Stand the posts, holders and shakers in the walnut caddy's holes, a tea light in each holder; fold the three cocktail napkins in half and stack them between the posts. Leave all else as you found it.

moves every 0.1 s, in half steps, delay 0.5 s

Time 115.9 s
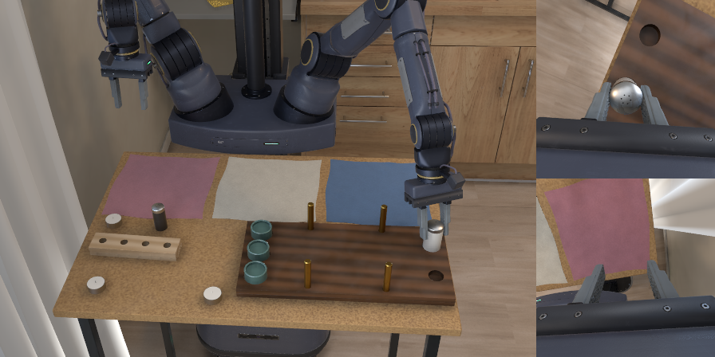C538 R411704592498599486402501519055e395626673 L581741510508595470403500475037e567640591

L500504502
L500504502
L500506502
L500498502
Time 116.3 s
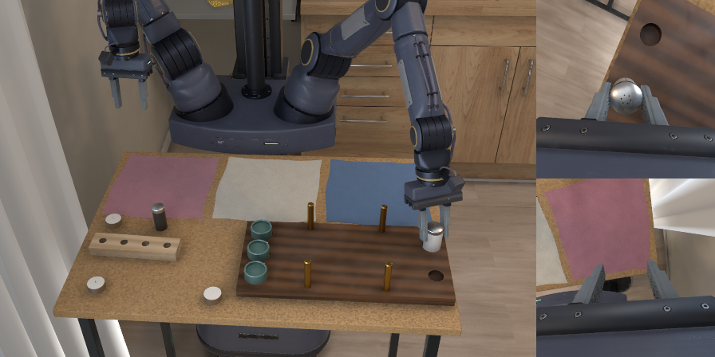C538 R411704592498599486402501519055e395626673 L581743510508595470403500475037e567640590

hold
hold
hold
hold
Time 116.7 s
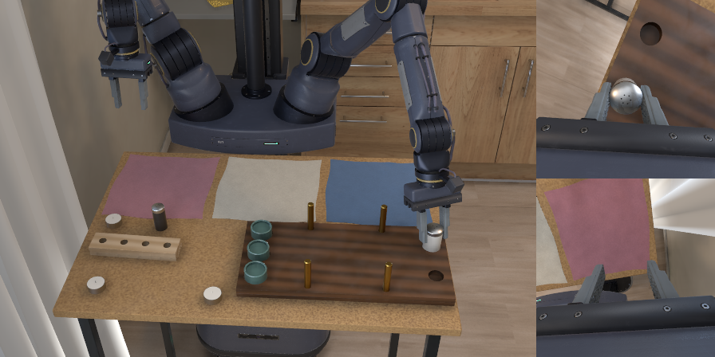C538 R411704592498599486402501519055e395626673 L581743510508595470403500475037e567641590

hold
L500498502500500500514
L500498502500500502513
hold
hold
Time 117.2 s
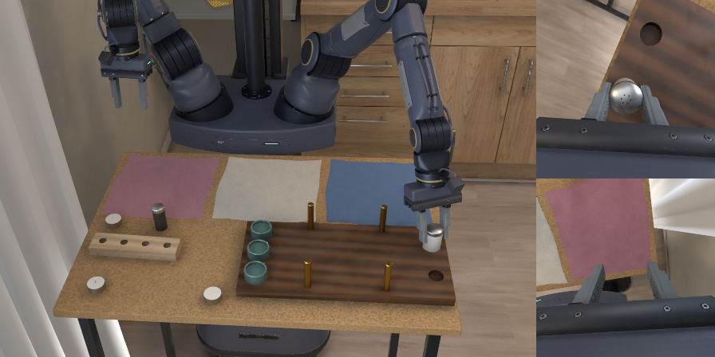C538 R411704592498599486402501519055e395626673 L581743510508595470403500475037e567641590

hold
hold
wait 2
L500490502
L500478502
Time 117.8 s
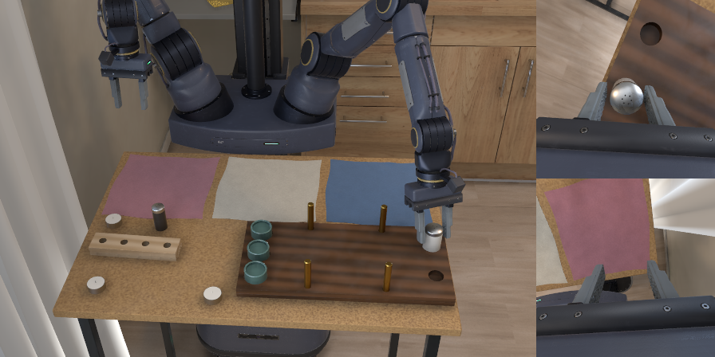C538 R411704592498599486402501519055e395626673 L581743510507595470403499475050e568641590

L498462502
L498450502
L496438502
L490432504
L458446510500506500500
L424468514500512498500
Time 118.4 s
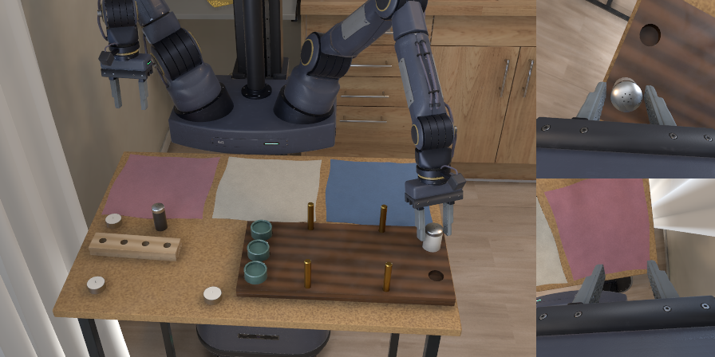C538 R411704592498599486402501519055e395626673 L581738510507595470403499475050e567639592

L404486518500516498500
L398496520500516500500
L394500522500516502500
L394500520500516500500
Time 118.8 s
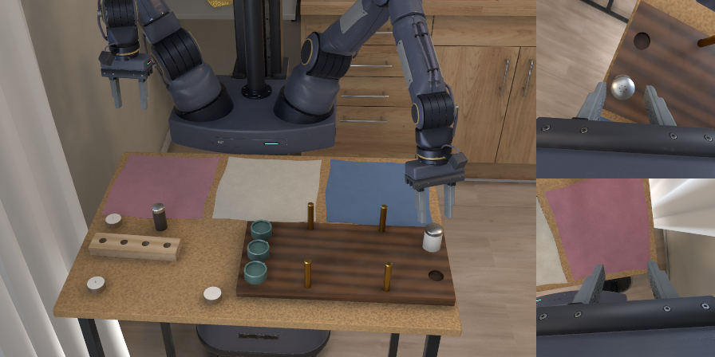C538 R411704592498599486402501519055e395626673 L575726511506595470402499478050e565634597

L394498520500516500500
L396498520500516500500
L396500522500518500500
L396500520500518500497
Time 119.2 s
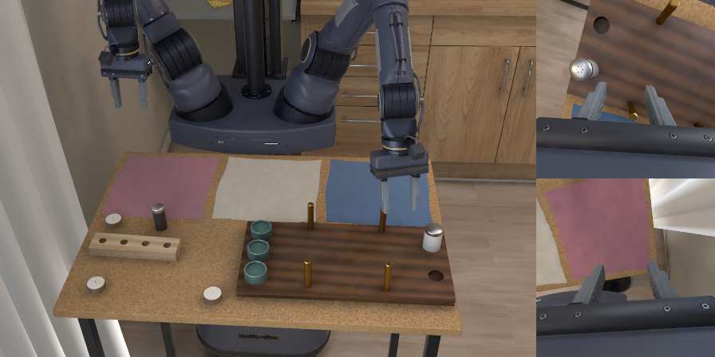C538 R411704592498599486402501519055e395626673 L553725515503595469401500490050e559629600

L396500520500516500500
L396500522500516502500
L396500522500516502497
L396498520500516500500
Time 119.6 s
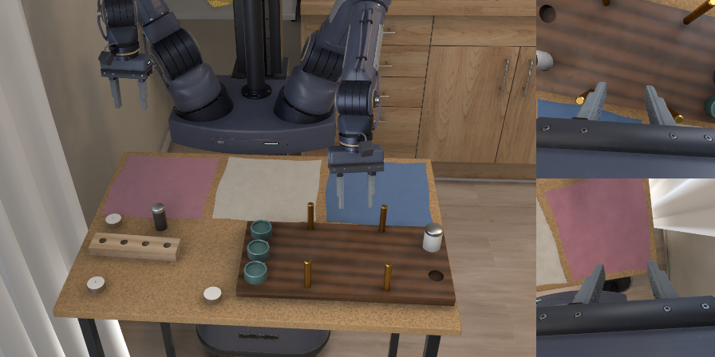C538 R411704592498599486402501519055e395626673 L531725519500595469400500503050e552627600

L396498520500516500500
L398498520500516500500
L398500520500518500500
L396500520500518500500e458512480
